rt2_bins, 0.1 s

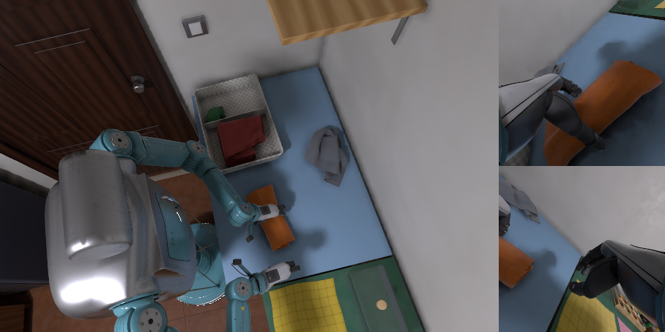R 429 -222 933, 35 0 -94, 94 0 35, 26, tips 15 26 124, 21 67 125, 4 68 125. L 441 -12 835, 0 1 -100, -100 -7 0, 96, tips 15 12 123, 21 -106 124, 4 -107 125. Base. Camera 367 -256 2044, 5 37 -93, 95 -32 -7

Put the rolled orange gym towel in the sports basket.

0 128 128 128 128 128 128 184 128 128 128 128 128 128 128 128 128 128 128 126 128 128 128 0 128 128 128 128 128 128 128 128 128 128 128 128
